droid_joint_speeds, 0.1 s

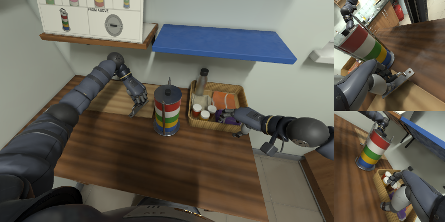R joints 60 80 -76 135 57 -33 24, 427 -196 147, 18 17 -97, 72 65 24, 59, tips 15 10 125, 24 84 126, 7 84 126, -10 40 66, -21 39 60. L joints 57 32 -45 63 90 -104 -95, 553 227 83, 0 0 -100, 51 86 0, 8, tips 16 -36 124, 21 -59 125, 4 -58 126, -13 -58 121, -28 -55 110. Torso joints 692. Base. Head 8 52. Camera 125 10 596, 61 9 -79, 14 -99 0

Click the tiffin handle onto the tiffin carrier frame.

[0.00, 0.00, 0.00, 0.00, 0.00, 0.00, 0.00, 0.38, 0.000, 0.000, 0.000, 0.000, 0.000, 0.000, 0.000, 0.000, 0.000, 0.000, 0.000, 0.000, 0.000, 0.000, 0.000, -0.27, 0.27, 0.15, 0.53, 0.07, 0.20, 0.45, 1.00, 0.000, 0.000, 0.000, 0.000, 0.000, 0.000, 0.000, 0.000, 0.000, 0.000, 0.000, 0.000, 0.000, 0.000, 0.000, 0.000, 0.000, 0.000, 0.00, 0.00, 0.00]
